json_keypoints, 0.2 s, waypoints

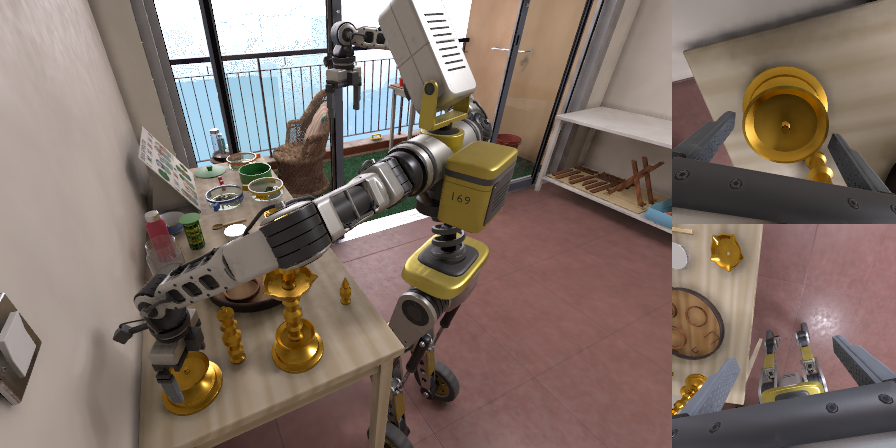R 400 -56 417, 0 0 -100, 0 -100 0, 110. L 213 668 65, 1 1 -100, 65 -76 0, 110. Base. Camera -308 772 689, 57 -62 -54, -75 -66 -2
{"right": {"points": [399.7, -55.7, 536.9, 399.7, 9.4, 416.9, 399.7, -120.6, 416.8]}, "left": {"points": [212.5, 666.5, 184.9, 255.4, 618.4, 64.6, 170.9, 717.2, 65.2]}, "base": [0.0, 0.0, 0.000]}

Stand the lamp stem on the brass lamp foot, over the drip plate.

{"right": {"points": [399.7, -55.6, 536.7, 399.8, 9.5, 416.8, 399.8, -120.5, 416.7]}, "left": {"points": [212.1, 666.1, 186.8, 255.1, 618.0, 66.5, 170.6, 716.8, 67.1]}}
